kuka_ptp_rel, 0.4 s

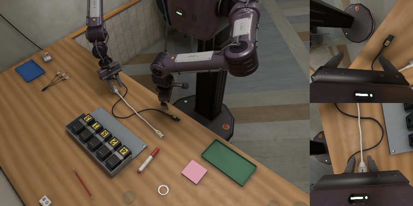R joints 99 50 -124 102 -45 11 -122, 479 -179 66, 4 34 -94, 99 -12 0, 36. L joints 90 35 -109 106 -68 17 99, 365 82 84, -32 -19 -93, 82 44 -37, 110. Torso joints 747. Base. Camera 924 654 957, -42 -51 -75, -70 71 -9

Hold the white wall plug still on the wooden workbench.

R: PTP_REL {A1 0.09, A2 0.05, A3 0.02, A4 0.07, A5 -0.08, A6 0.03, A7 0.03}
L: PTP_REL {A1 9.56, A2 -12.10, A3 -10.52, A4 -0.19, A5 0.13, A6 -2.69, A7 -0.05}
